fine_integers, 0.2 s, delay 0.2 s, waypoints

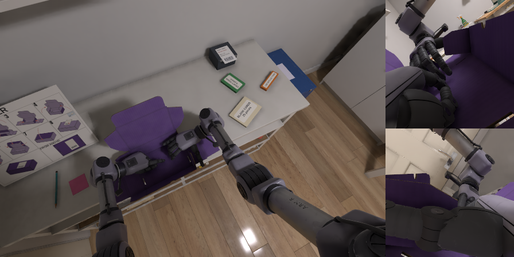R 472 -78 827, -9 45 -89, 3 89 45, 68, tips 115 -1 64, 24 84 127, 5 80 125, -14 81 122, -42 111 97. L 483 60 806, 3 -37 -93, -7 92 -38, 0, tips 33 -78 95, 26 -110 121, 5 -40 64, -11 -37 58, -27 -36 54. Base. Camera 215 -26 1662, 38 -18 -91, -42 -91 0
47153,-7822,82665,-146,-29675,-7094,6837,11464,-97,6428,2386,8443,12689,500,8039,12536,-1379,8068,12161,-4169,11082,9704,48288,5959,80566,-1213,30669,-5982,0,3264,-7814,9459,2644,-10998,12131,500,-3980,6362,-1121,-3720,5836,-2683,-3611,5427,0,0,0

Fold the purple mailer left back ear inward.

46518,-7821,81146,-387,-29462,-6978,6419,11967,392,5257,2393,8421,12689,500,8022,12532,-1413,8087,12151,-4165,11262,9520,47812,6345,79756,-1228,30783,-5362,0,3262,-7806,9475,2448,-9031,12618,500,-3982,6353,-1113,-3724,5828,-2655,-3581,5565,57,1,0
